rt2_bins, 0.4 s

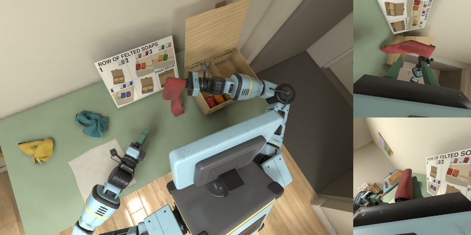R 589 -58 1140, 51 86 -1, 82 -49 -30, 4. L 448 146 1066, 57 -81 -14, 7 -12 99, 51. Base. Camera 268 181 1868, 21 -23 -95, -49 -87 10

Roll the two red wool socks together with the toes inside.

0 128 128 128 191 225 143 243 128 128 128 128 128 128 138 128 128 128
